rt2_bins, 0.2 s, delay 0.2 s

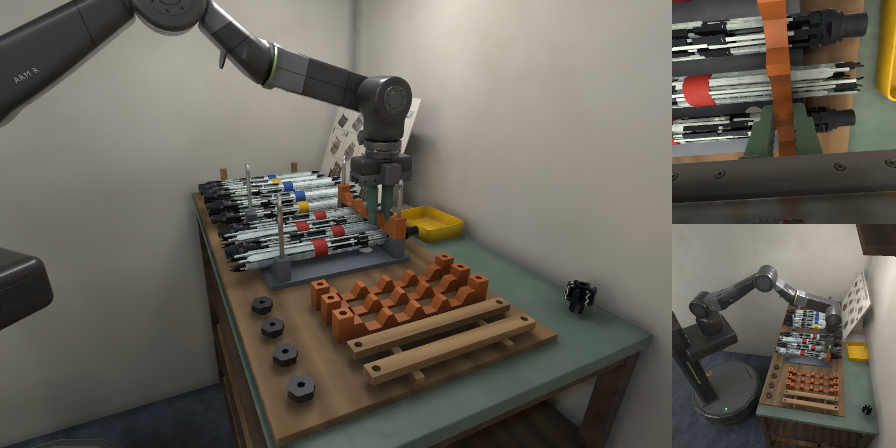R 534 -557 79, 0 0 -100, 71 -70 0, 17. Base. Camera -151 -734 343, 87 34 -37, 37 -93 1

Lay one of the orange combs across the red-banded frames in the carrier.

0 128 128 128 128 128 128 189 128 128 128
